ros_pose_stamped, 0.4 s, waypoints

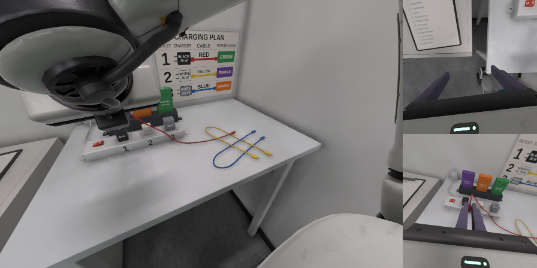R 473 -36 156, 83 -3 -56, -3 -100 1, 10. L 400 281 135, 0 0 -100, 0 -100 0, 128. Base. Head -32 34. Camera 145 -47 289, 70 -44 -56, -53 -85 0
right_pose: {position: {x: 0.4733, y: -0.0362, z: 0.1565}, orientation: {x: 0.882, y: -0.012, z: 0.471, w: 0.009}}
right_gripper: {position: 0.0104}
left_pose: {position: {x: 0.4002, y: 0.2808, z: 0.1350}, orientation: {x: -1.000, y: 0.000, z: -0.001, w: 0.000}}
left_gripper: {position: 0.1280}
base: {forward: 0.0000, left: 0.0000, turn_left: 0.000}
head: {pan: -0.559, tilt: 0.593}

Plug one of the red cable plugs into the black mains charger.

right_pose: {position: {x: 0.5422, y: -0.0203, z: 0.1365}, orientation: {x: 0.770, y: -0.044, z: 0.636, w: 0.033}}
right_gripper: {position: 0.0003}
left_pose: {position: {x: 0.4006, y: 0.2813, z: 0.1342}, orientation: {x: -1.000, y: 0.000, z: -0.001, w: 0.000}}
head: {pan: -0.569, tilt: 0.588}
